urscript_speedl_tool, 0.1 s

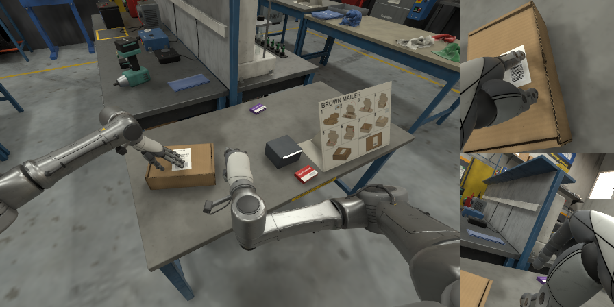R -13 489 426, -23 72 66, 8 -66 75, 21, tips 14 25 134, 16 76 136, 7 47 80, -11 43 71. L -294 596 483, -30 94 -14, -86 -33 -39, 59, tips 26 -89 116, 37 -158 101, 6 -170 105, -25 -160 101. Base. Head -8 46. Camera 701, 0 72 69, 100 0 0

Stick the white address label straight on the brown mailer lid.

speedl(in_tool([-0.003, 0.000, -0.001, 0.00, 0.00, 0.00]), a=5) # right
rq_move(204) # right
set_thumb([0.000, 0.000, 0.000]) # right
set_index([0.000, 0.000, 0.000]) # right
set_middle([0.000, 0.000, 0.000]) # right
set_ring([0.000, 0.000, 0.000]) # right
speedl(in_tool([0.130, 0.043, 0.011, 0.00, 0.00, 0.00]), a=5) # left
rq_move(111) # left
set_thumb([0.000, 0.000, 0.000]) # left
set_index([0.000, 0.000, 0.000]) # left
set_middle([0.000, 0.000, 0.000]) # left
set_ring([0.000, 0.000, 0.000]) # left
set_base([0.000, 0.000, 0.00])
set_head([0.00, 0.00])
